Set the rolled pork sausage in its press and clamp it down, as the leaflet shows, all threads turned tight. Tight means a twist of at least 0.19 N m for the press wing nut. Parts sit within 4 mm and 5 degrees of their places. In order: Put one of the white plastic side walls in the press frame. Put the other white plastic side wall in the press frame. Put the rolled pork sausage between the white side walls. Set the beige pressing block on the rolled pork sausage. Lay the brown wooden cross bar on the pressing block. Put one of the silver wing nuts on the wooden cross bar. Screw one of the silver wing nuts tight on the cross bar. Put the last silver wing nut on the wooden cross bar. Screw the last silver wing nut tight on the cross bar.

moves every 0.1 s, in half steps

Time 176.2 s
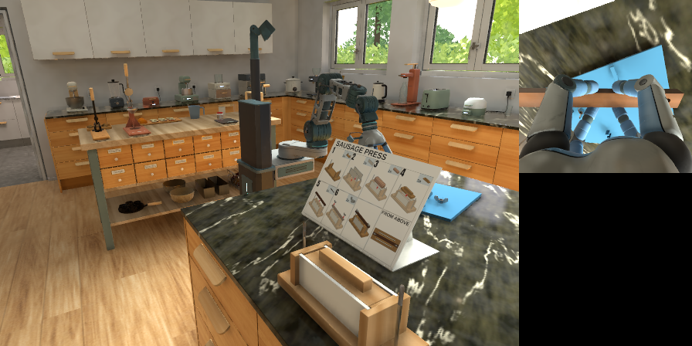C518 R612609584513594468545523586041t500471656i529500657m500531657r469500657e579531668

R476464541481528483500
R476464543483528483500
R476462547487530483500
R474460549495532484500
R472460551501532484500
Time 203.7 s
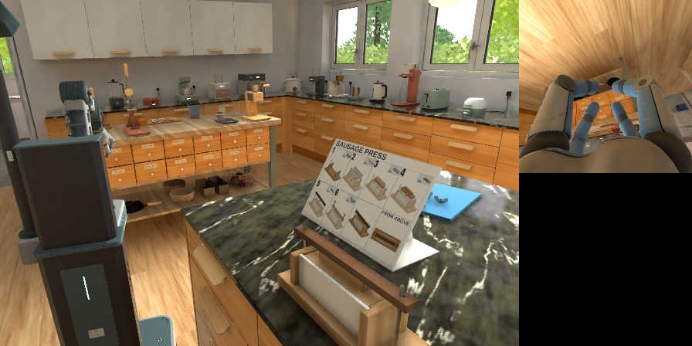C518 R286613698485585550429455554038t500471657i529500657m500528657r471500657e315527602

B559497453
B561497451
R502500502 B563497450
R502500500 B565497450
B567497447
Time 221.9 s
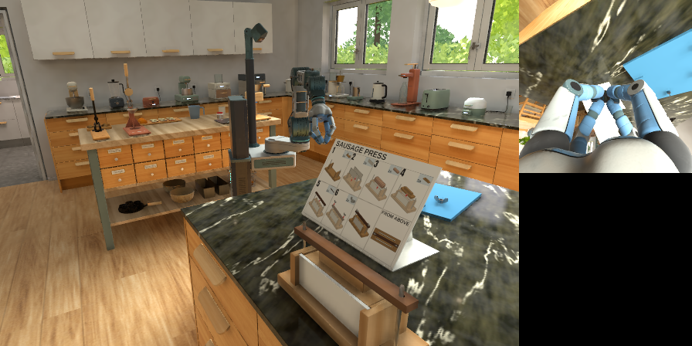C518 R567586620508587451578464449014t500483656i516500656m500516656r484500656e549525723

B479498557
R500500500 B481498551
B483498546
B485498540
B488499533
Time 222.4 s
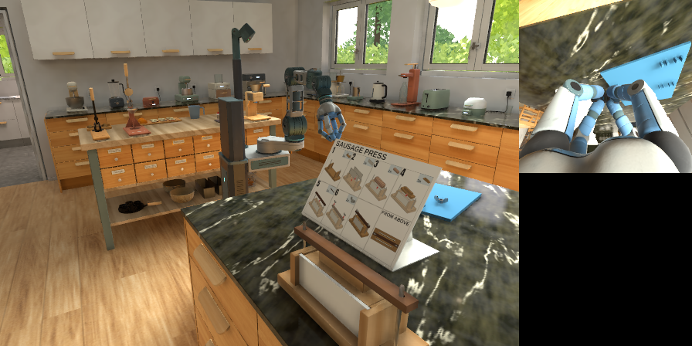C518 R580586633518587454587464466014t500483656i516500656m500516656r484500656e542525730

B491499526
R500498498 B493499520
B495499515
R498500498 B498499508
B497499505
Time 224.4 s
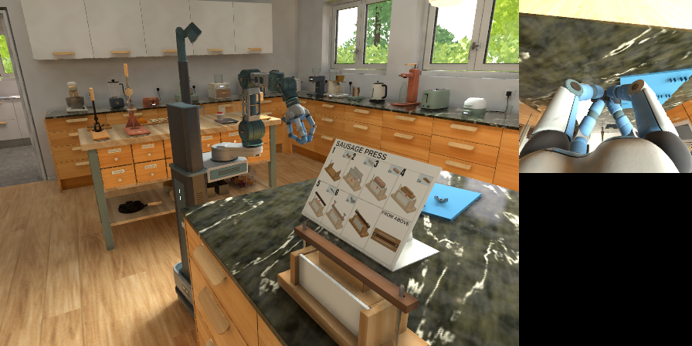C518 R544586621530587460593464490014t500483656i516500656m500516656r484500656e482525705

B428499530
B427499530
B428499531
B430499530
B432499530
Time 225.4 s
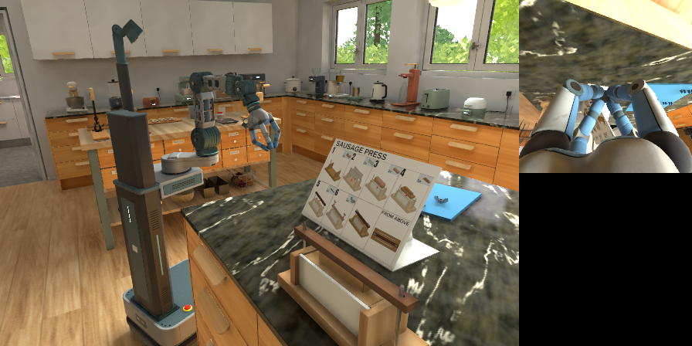C518 R507586597537587467593464510014t500483656i516500656m500516656r484500656e428525665

B455499519
B460500516
R500500500 B466500514
R500500498 B473500512
Rt500507497i483499491m501485492 B479500510
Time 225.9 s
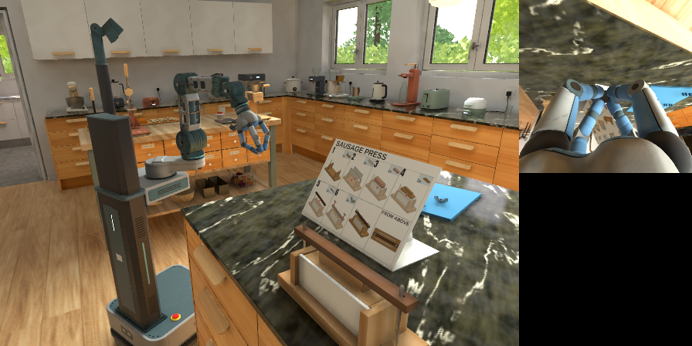C518 R497586588539587470592464515014t500483656i516500656m500516656r484500656e415525652

B486500506
B492500504
B496500503
B495500505
B489500511
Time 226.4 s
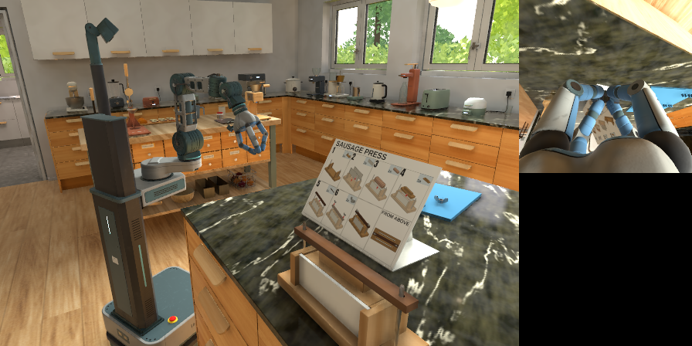C518 R495587587540587470592464517014t500483656i516500656m500516656r484500656e412525649

B483500517
R498498498 B477499523
B471499528
R500498502 B465499533
B459499537
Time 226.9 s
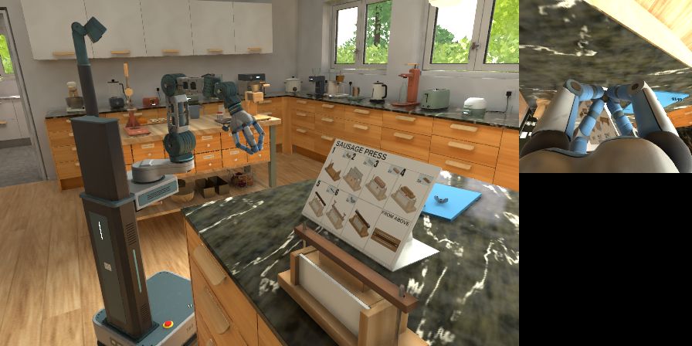C518 R491586588542587474590464525014t500483656i516500656m500516656r484500656e403525642

B454498543
B450498547
B446497551
B441497554
R500500500 B438497557
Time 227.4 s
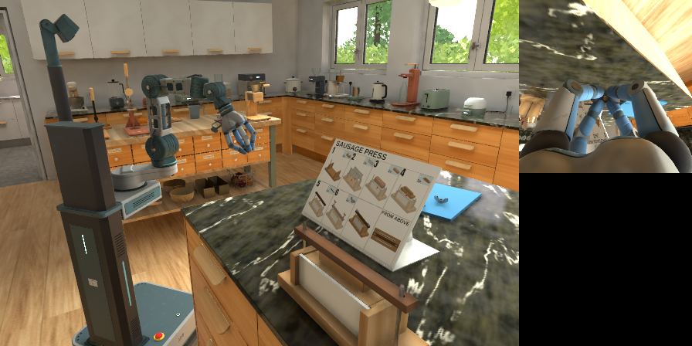C518 R484586589546587482583464542014t500483656i516500656m500516656r484500656e386525626

B435496560
B432496564
B430496564
B429496565
B428495568
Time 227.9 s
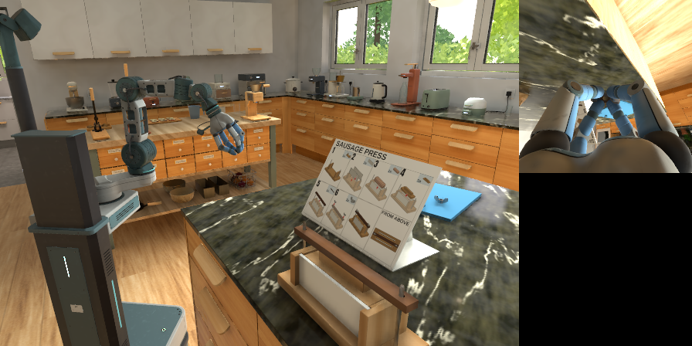C518 R473586587549587494571464560014t500483656i516500656m500516656r484500656e370525599

B427495569
R500500500 B427495568
B427495566
B428495566
Ri483499490m501485492r516499491 B430495564
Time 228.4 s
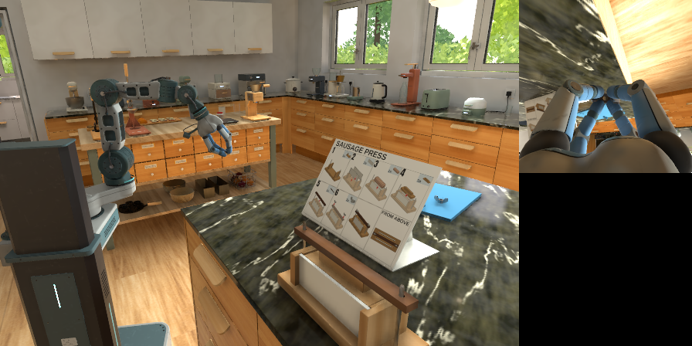C518 R463586583549587507553464577014t500483656i516500656m500516656r484500656e359525568

Ri483499490m501485492r516499491 B432496562
Ri483499490m501485492r516499491 B434496559
Ri483499491m501485492r516499492 B437496559
R500500500i483499491m501485492r516499492 B441496556
Ri483499491m501485492r516499491 B445497550
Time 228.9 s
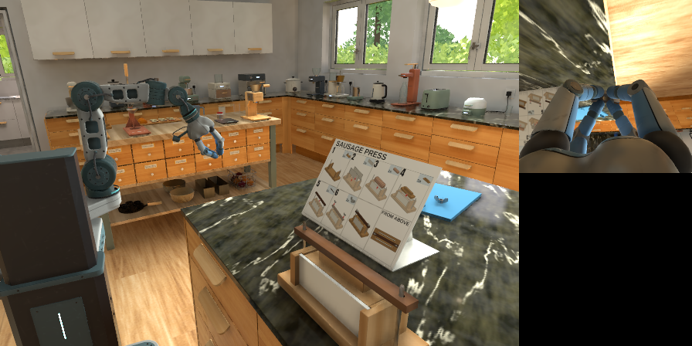C518 R454586577546587518533464587014t500483656i516500656m500516656r484500656e358525538

Ri483499491m501485492r516499491 B449497546
Ri483499491m501485492r516499491 B453497543
Ri483499490m501485492r516499491 B458498538
R500500500i483499490m501485492r516499491 B464498531
Ri483499490m501485492r516499491 B469498527
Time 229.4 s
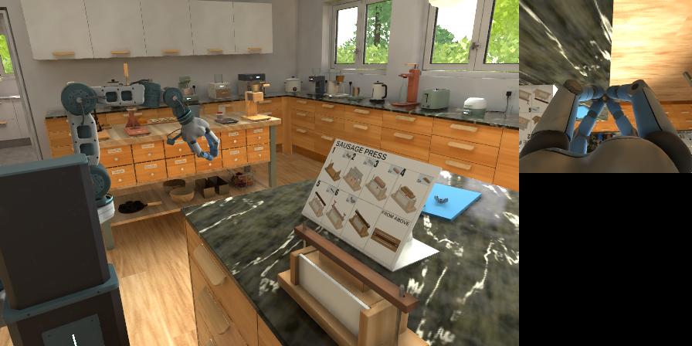C518 R450586572542587526519464591014t500483656i516500656m500516656r484500656e360525518

Ri483499491m501485492r516499491 B474499521
R500500500i483499491m501485492r516499491 B481499514
R502500500i483499491m501485492r516499491 B487499509
Ri483498491m501485492r516498491 B493499506
Ri483498491m501485492r516498491 B496499502
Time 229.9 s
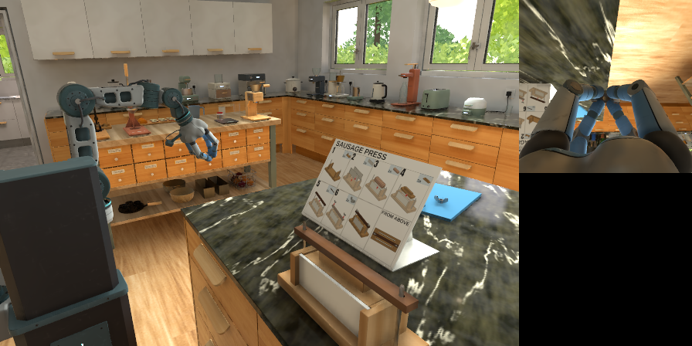C518 R449586569541587528514464592014t500483656i516500656m500516656r484500656e363525510

Ri483498491m501485492r516498491 B492499500
Ri483498490m501485492r516498491 B482499498
Ri483498490m501485492r516498491 B471499494
Ri483498490m501485492r516498491 B461500488
Ri483498491m501485492r516498491 B453500484
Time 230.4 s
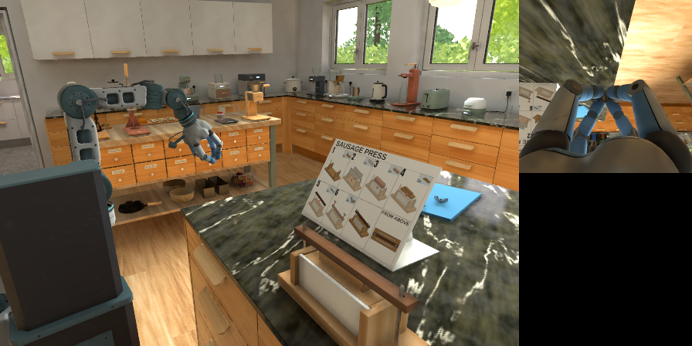C518 R456586560541587528513464592014t500483656i516500656m500516656r484500656e370525500

Ri483498491m501485492r516498491 B446501483
Ri483498491m501485492r516498491 B440501483
Ri483498491m501485492r516498491 B436502483
Ri483498491m501486492r516498491 B433502483
Ri483498491m501486492r516498491 B432502484
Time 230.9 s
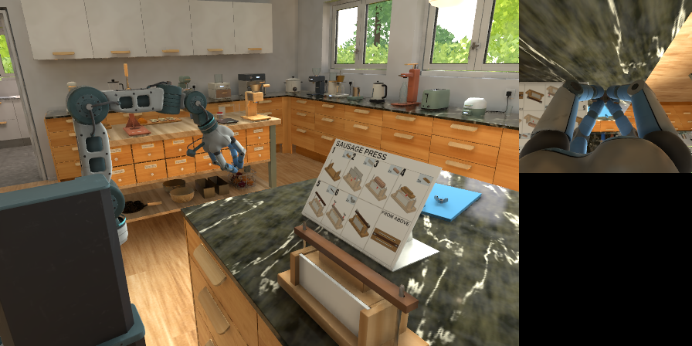C518 R480586528542587526518464592014t500483656i516500656m500516656r484500656e391525473

Ri483498490m501485492r516498491 B433502487
Ri483498490m501486492r516498491 B436502487
Ri483498490m501486492r516498491 B441502489
Ri483498491m501486492r516498491 B447502491
Ri483498491m501486492r516498491 B454502494
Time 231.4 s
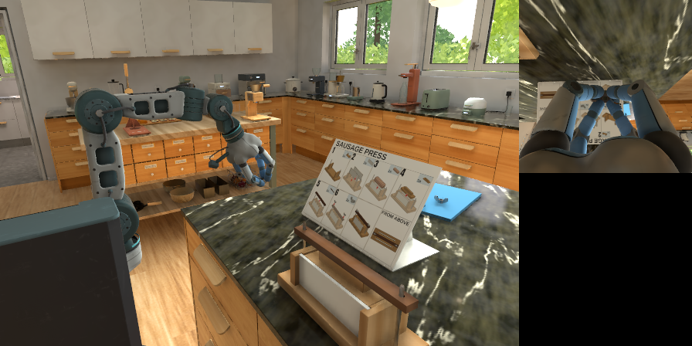C518 R502586496543587524522464591014t500483656i516500656m500516656r484500656e411525445

Ri483498491m501486493r516498491 B463502496
Ri483498491m501486493r516498491 B473502498
Ri483498491m501486493r516498491 B483502501
Ri483498491m501486492r516498491 B492502503
Ri483498491m501485492r516498491
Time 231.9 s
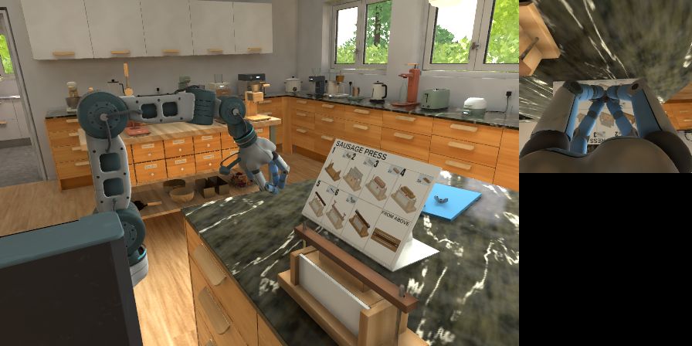C518 R510586483543587524523464590014t500483656i516500656m500516656r484500656e419525433

Ri483498491m501485492r516498491
Ri483498490m501486492r516498491
Ri483498490m501486492r516498491
Ri483498490m501486492r516498491
Ri483498491m501486492r516498491
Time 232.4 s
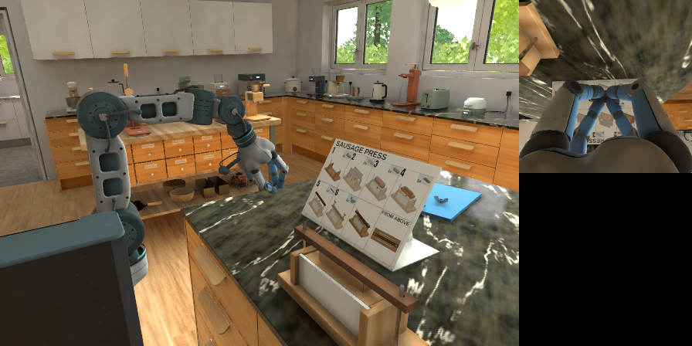C518 R510586484543587524522464591014t500483656i516500656m500516656r484500656e418525433

Ri483498491m501486492r516498491
Ri483498491m501486493r516498491
Ri483498491m501486493r516498491
Ri483498491m501486493r516498491
R502498492i483498491m501486492r516498491 B500500500
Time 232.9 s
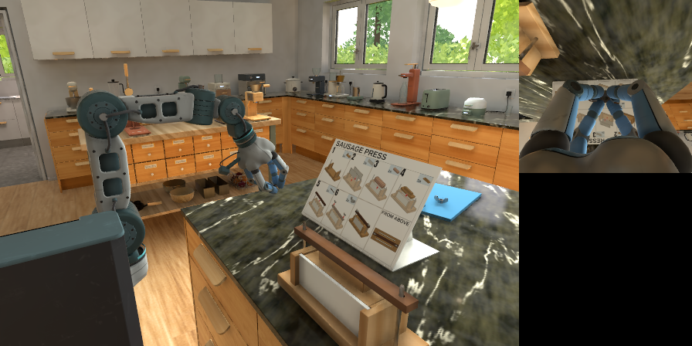C518 R510586483543587524522464591014t500483656i516500656m500516656r484500656e419525433

R509496478i483498491m501486492r516498491
R520492455496500498500i483498491m501486492r516498491
R531486431492500498500i483498490m501486492r516498491
R538482416490500500500i483498491m501486493r516498491
R540478412486502501500i483498491m501486493r516498491
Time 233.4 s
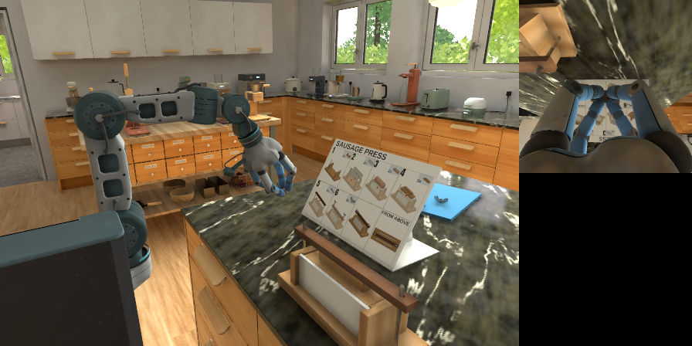C518 R516584470544587520522468592014t500483656i516500656m500516656r484500656e420525431

R538480418484502507500i483498491m501486493r516498491
R533484431483500517500i483498491m501486492r516498491
R531488441485500527500i483498491m501486492r516498491
R528494451487500531500i483498491m501486492r516498491
R526500455488500534500i483497490m501486492r516497491
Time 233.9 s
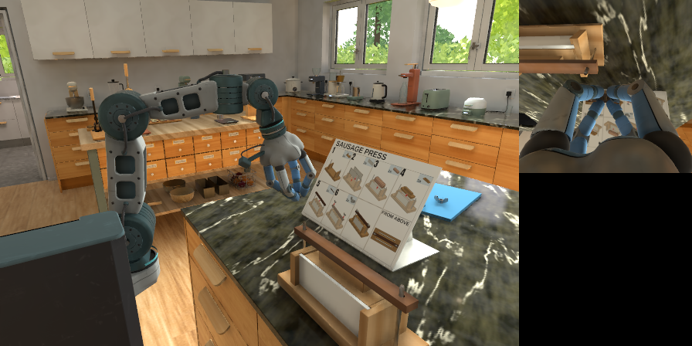C518 R524580452528596508526485595014t500483656i516500656m500516656r484500656e435526430

R524506457488498536500i483497491m501486493r516497491
R522518459490498534500i483497491m501486493r516497491
R518534465493498528500i483497491m501486493r516497491
R513538475495500520500i483497491m501486492r516497491
R507530488497500512500i483497491m501486492r516497491e531506489
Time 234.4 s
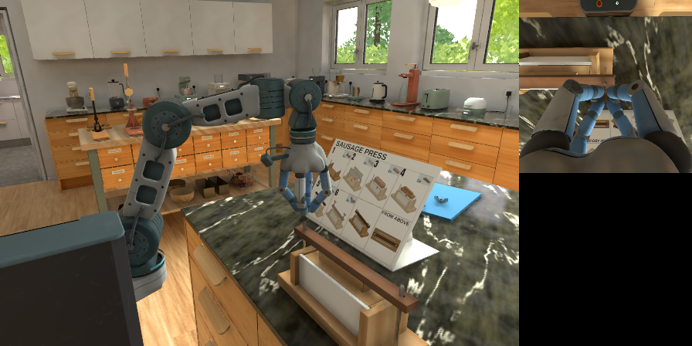C518 R528586442502600500527499596014t500483656i516500656m500516656r484500656e456530429

R502520496i483497491m501486492r516497491e512500491
Ri483497491m501486493r516497491
Ri483497491m501486493r516497491
Ri483497491m501486493r516497491
Ri483497490m501486492r516497491
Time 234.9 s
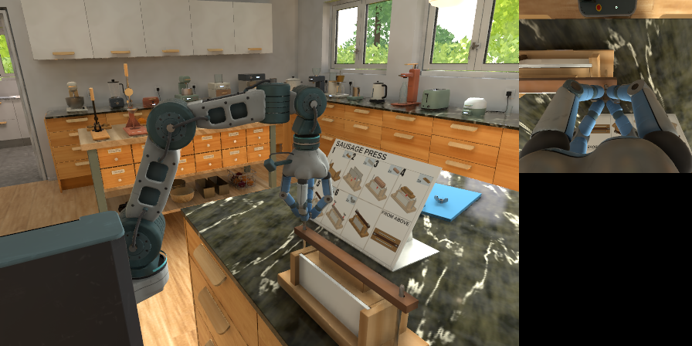C518 R528588441500600500527500596014t500483656i516500656m500516656r484500656e458530427

Ri483497491m501486492r516497491
R498504502i483497491m501486492r516497491
R496508502i483497491m501486493r516497491
R496510502i483497491m501486493r516497491
R498510502i483497491m501486493r516497491
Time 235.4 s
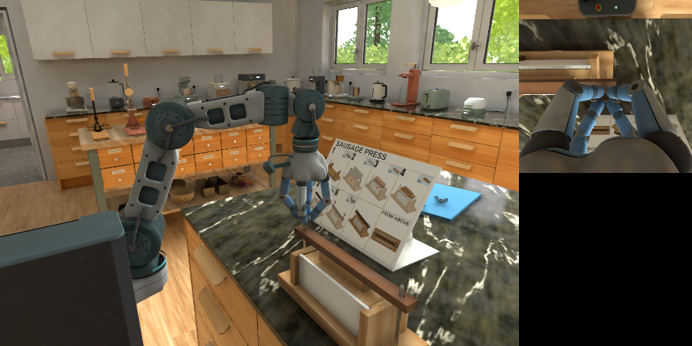C518 R528590442500600500527500596014t500483656i516500656m500516656r484500656e457530428

R500510500i483497490m501486492r516497491
R500510500i483497490m501486492r516497491
R500510500i483497491m501486492r516497491
R500512500i483497491m501486493r516497491
R500512500i483497491m501486493r516497491
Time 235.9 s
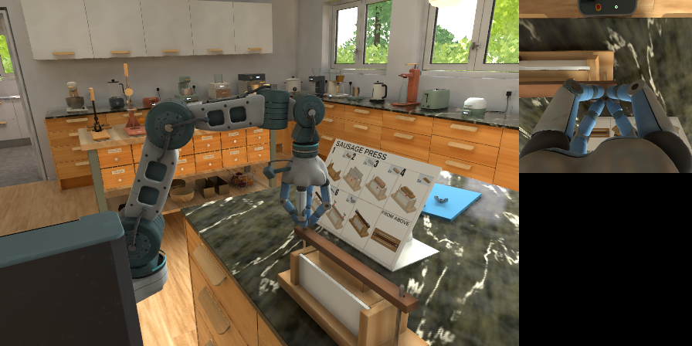C518 R528593442500600500527500596014t500483656i516500656m500516656r484500656e457530428

R500510500i483497491m501486493r516497491
R500510500i483497491m501486492r516497491
R500510500i483497491m501486492r516497491
R500510500i483497490m501486492r516497491
R502510500500500500500i483497491m501486493r516497491
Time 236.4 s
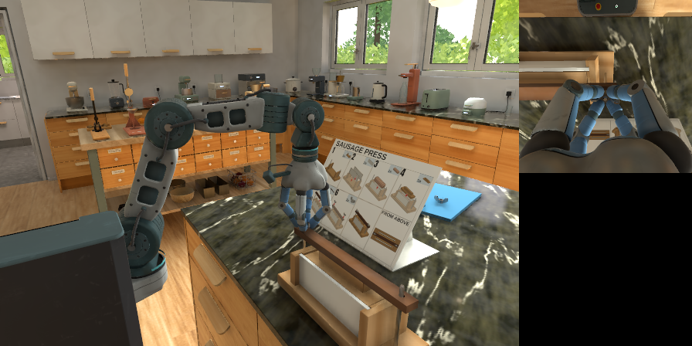C518 R527595442500600500527500596013t500483656i516500656m500515656r484500656e456530428

R500500500i483497491m501486493r516497491
Ri483497491m501487493r516497491
Ri483497491m501486493r516497492
Ri483497490m501486492r516497491
Ri483497491m501486493r516497491
Ri483497491m501486493r516497491
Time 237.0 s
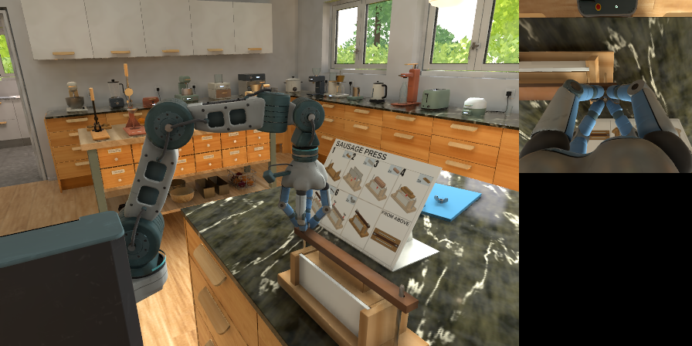C518 R527595442500600500527500596014t500483656i516500656m500516656r484500656e457530428

R502500500500510500500i483497491m501486493r516497491
R502500500500550500500i483497491m501486493r516497491
R500500500500592500500i483497490m501486492r516497491
R500500500500612500500i483497490m501486492r516497491
R500500500500606500500t500505498i488498494m501490495r511498494
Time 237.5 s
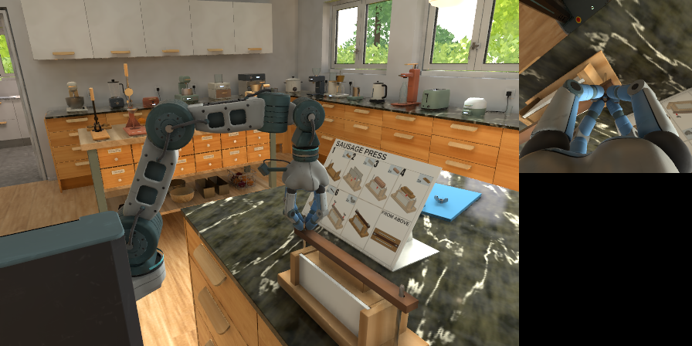C518 R528595442500600500580500560014t500483656i516500656m500515656r484500656e457531429

R500496500500564500500t500502500i496499499m500497499r503499499
R498494500500524500500t500499500i501500500m500501500r499500500
Rt500497500i503500500m500503500r497500500
Rt500495499i505500499m500506499r495500499
Rt500481500i519500500m500521500r480500500
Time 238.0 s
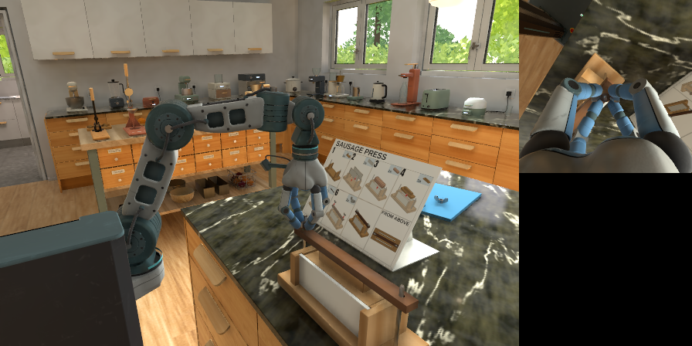C518 R527594442500600500590500544024t500478656i521500656m500521656r479500656e456531430

Rt500476501i525500501m500526501r475500501
R498500506m500520501
R493500512
R491500518
R489500518
